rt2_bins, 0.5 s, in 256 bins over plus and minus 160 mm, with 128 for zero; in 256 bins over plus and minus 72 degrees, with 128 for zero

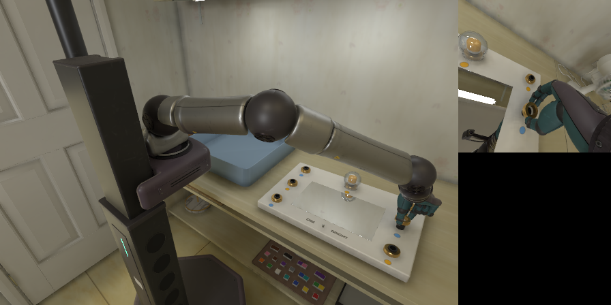R 392 -606 71, 0 0 -100, 96 -28 -1, 29, tips 15 23 124, 24 67 125, 7 67 125, -10 43 56, -22 41 51. Base. Camera -309 -584 606, 64 59 -49, 65 -76 -5

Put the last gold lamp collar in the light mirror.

0 128 129 128 128 128 128 217 128 126 128 128 129 128 127 129 128 128 128 128 128 128 128 128 128 128
